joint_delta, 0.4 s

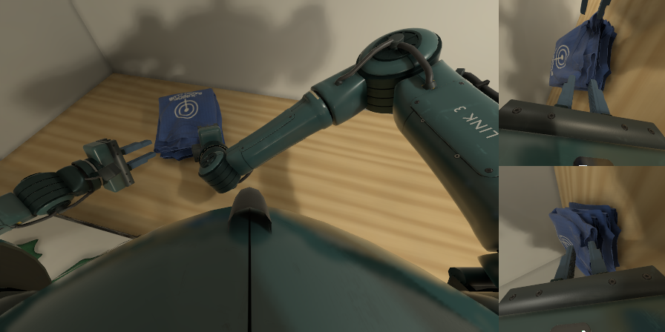R joints 92 -2 -120 105 -163 77 30, 472 114 98, 85 29 -44, -44 -9 -90, 24. L joints -33 71 4 129 -152 11 -40, 429 269 98, 81 -47 -36, -45 -9 -89, 24. Torso joints 342. Base. Head 0 54. Camera 102 0 479, 58 0 -81, 0 -100 0

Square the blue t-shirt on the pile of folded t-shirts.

R507505506555504546509503 L326488665530564479438500 B500500500
